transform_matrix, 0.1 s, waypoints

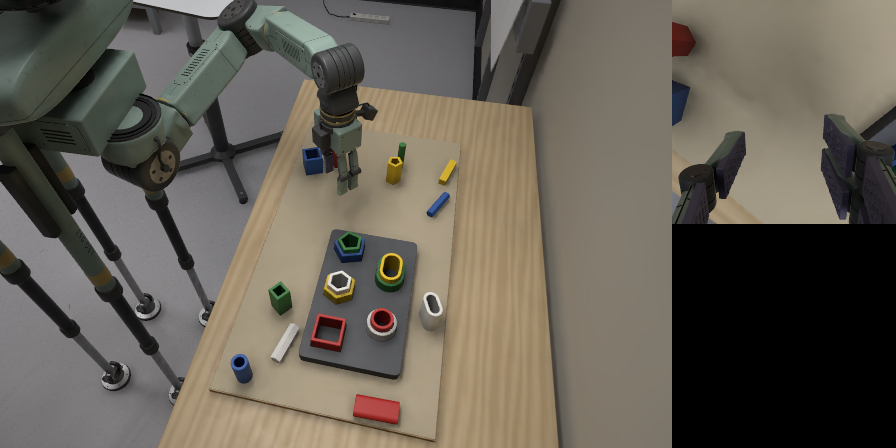R 611 59 108, 1 -1 -100, 70 -71 1, 55. Base. Camera 724 -618 820, -10 61 -79, 98 17 0
matrix: 0.712 0.703 0.010 0.611 0.703 -0.712 -0.010 0.059 0.000 0.014 -1.000 0.108; gripper: 0.055
base: 0.000 0.000 0.000

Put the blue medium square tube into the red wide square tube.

matrix: 0.918 0.396 -0.005 0.538 0.396 -0.918 -0.009 0.153 -0.008 0.006 -1.000 0.097
base: 0.001 0.000 0.000
